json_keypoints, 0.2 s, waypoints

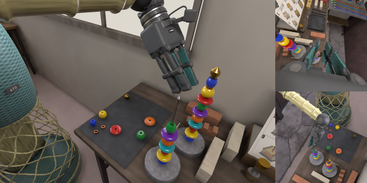R 905 -10 403, 58 -30 -75, -44 -90 1, 18. Camera 895 -329 605, -24 75 -61, 94 33 3
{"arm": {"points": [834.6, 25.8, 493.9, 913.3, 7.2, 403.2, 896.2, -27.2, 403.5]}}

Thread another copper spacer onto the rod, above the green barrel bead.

{"arm": {"points": [841.6, 21.5, 492.6, 919.8, 0.3, 402.6, 905.3, -29.0, 402.9]}}
